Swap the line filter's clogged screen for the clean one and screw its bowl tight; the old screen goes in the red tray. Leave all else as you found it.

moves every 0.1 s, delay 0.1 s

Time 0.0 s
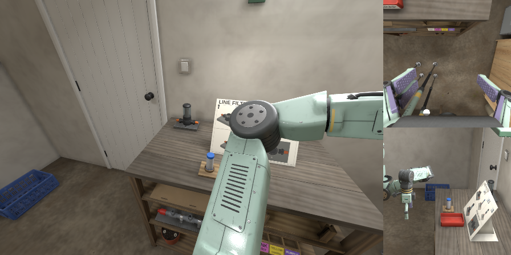C532 R611576272500600499597500476120e537544316 E515531

hold
B501501500
B503504500
B507509500
B510514500
B514519500
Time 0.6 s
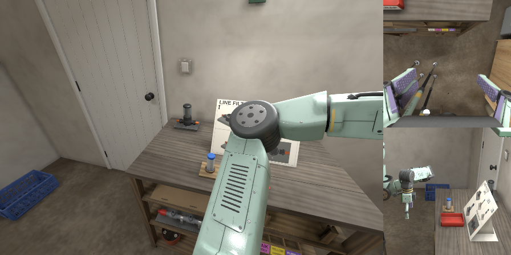C532 R611576272500600499597500476120e537544317 E515531

B517523500
B520527500
B523531500
B526535500
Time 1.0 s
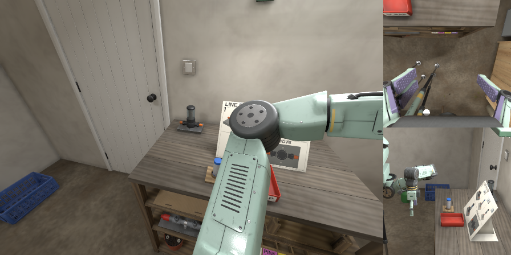C532 R611576272500600499597500476120e536544317 E515531

B528537499
B529540499
B531543500
B532544500
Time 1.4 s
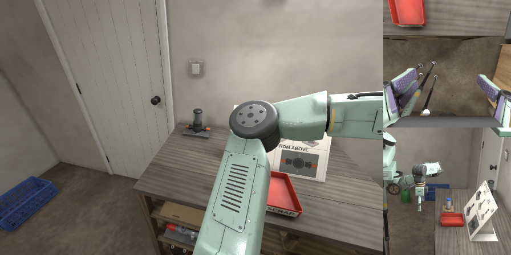C532 R611576272500600499597500476120e535544318 E515531

B534545500
B535546500
B534546500
B534546500
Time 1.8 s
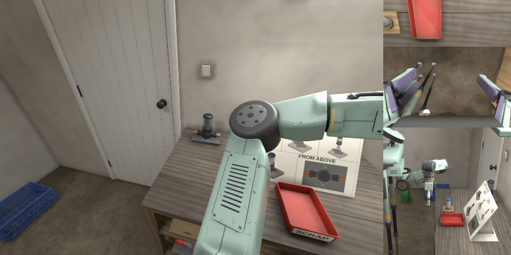C532 R611576272500600499597500476120e536544318 E515531

B534545499
B533543500
B531543500
B529540500
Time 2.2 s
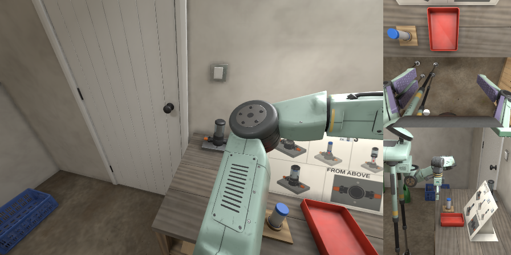C532 R611576272500600499597500476120e536544317 E515531

B528538499
B526534500
B524532500
B521528500
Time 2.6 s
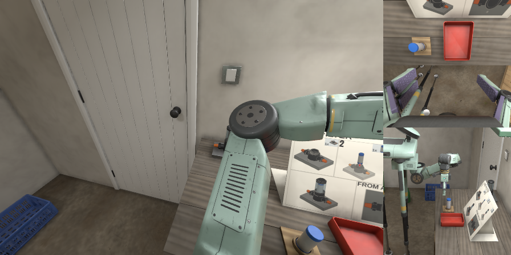C532 R611576272500600499597500476120e536544317 E515531

B518524499
B514520500
B511515500
B508511500
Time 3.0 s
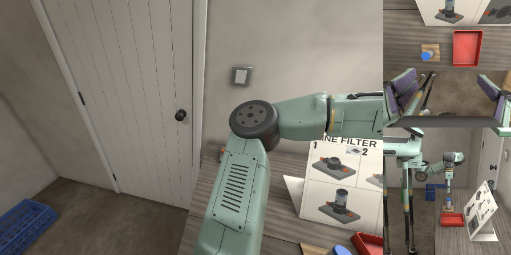C532 R611576272500600499597500476120e537544316 E515531

hold
hold
hold
hold
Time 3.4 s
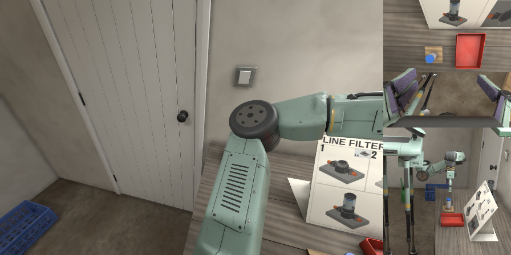C532 R611576272500600499597500476120e537544316 E515531

hold
E498501
E482504
E452511
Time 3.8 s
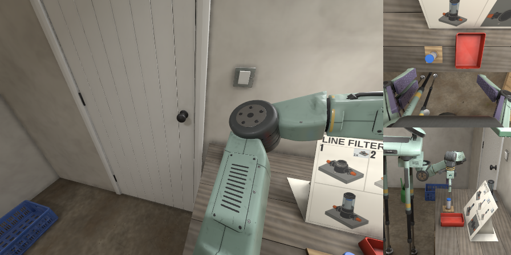C532 R611576272500600499597500476120e537544316 E514531

E419518
E393525
E386526
E400523
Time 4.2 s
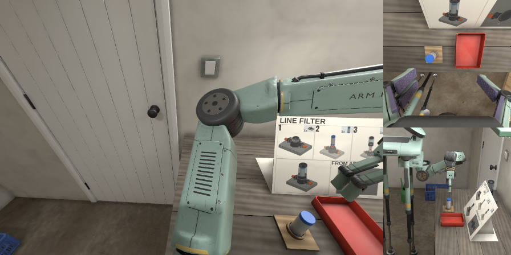C536 R591574304500600499600500508120e507542322 E496535

E431516
hold
hold
hold
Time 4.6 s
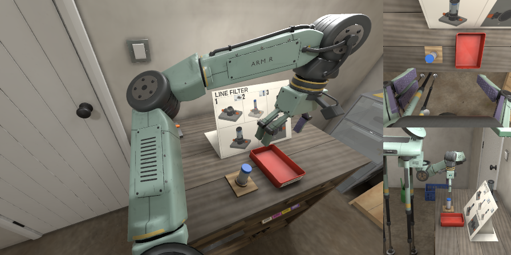C540 R564572326500600499593500536120e479540320 E480539

hold
hold
hold
R492500505500509500500
R481501511500519500496
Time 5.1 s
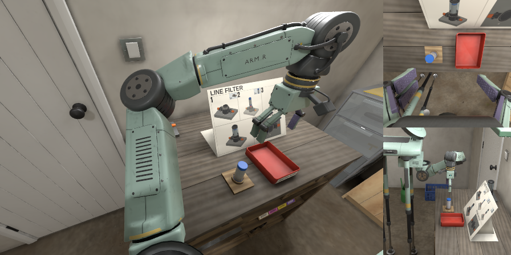C540 R563572327500600499593500536120e478541320 E479539

R469501520500530500500
R460502526500540500493e471521502
R454502529500546500500e465511493
R453502528500547501496e463502486
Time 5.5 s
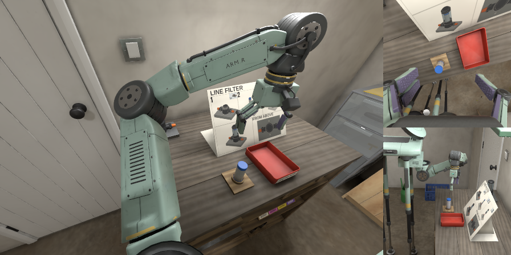C541 R550573335501600499599499490113e466549320 E479539

R452501529500548501500e465497483
R452501530500548501496e467496482
R453502529500547500500e471500484
R452502529501548500497e473501484
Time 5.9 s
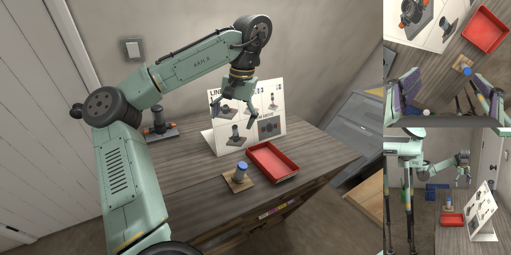C540 R530574347501600499571499430106e453548313 E479539

R453502529501548500500e478499485
R453501530501548501496e481500487
R454501529500548501500e485498487
R452502529500549501496e486502490
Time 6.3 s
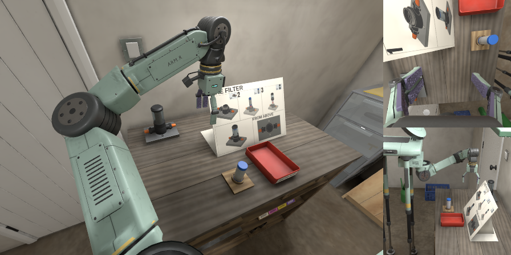C540 R511574359501600499511499401100e444549308 E479539

R454502529501548500500e489500491
R453502530501548500497e491502494
R453502530501548500500e495501497
R454502529500548501497e498500498
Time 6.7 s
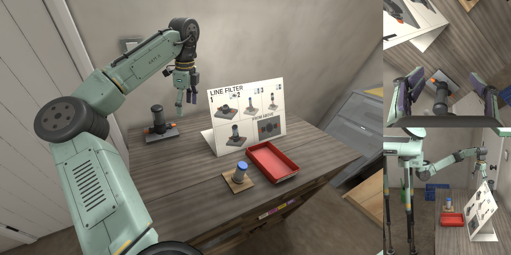C540 R491575371501600499446500416094e441550305 E479539

R453502530501548501500e500501501
R455503529501546500497e502505504
R458505527501544500500e503508507
R463508524500539501500e505508507
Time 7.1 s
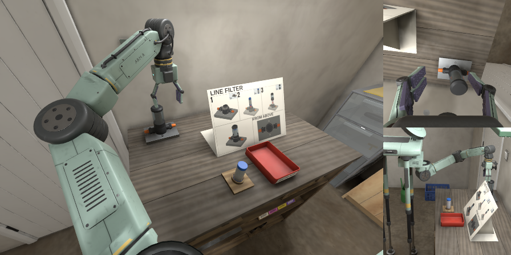C540 R472576382501600499406501467089e441551306 E479539

R474511517501528501500
R486512510501517501500
R495508504
R499503502500502500500
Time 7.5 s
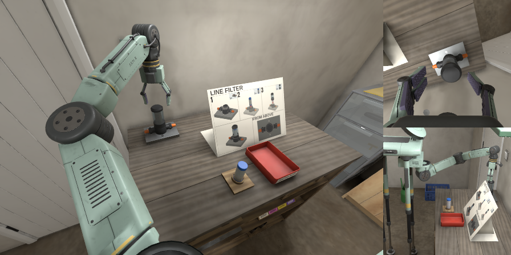C540 R462580388500600499400500501089e441554308 E479539

hold
R501500500
hold
hold
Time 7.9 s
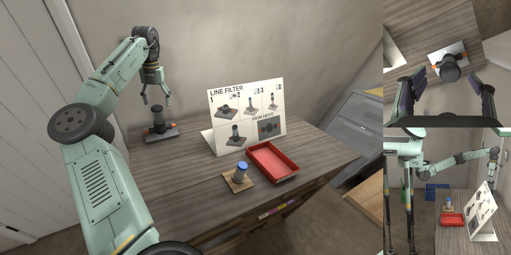C540 R462581388501600499400501502089e442554308 E479539

hold
R497504503500500500497
R493510505500500500489
R494520505
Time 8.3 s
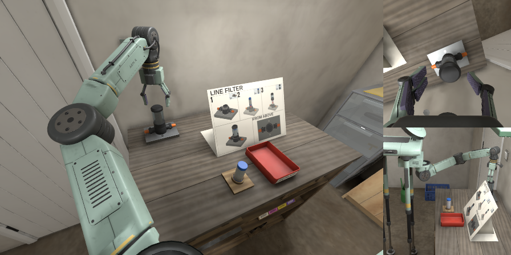C540 R461582389501600499400501502082e441555308 E479539

R498528502500500500489e491511497
R500530500e489509494
R499526499e490504492
R500515500e495501495
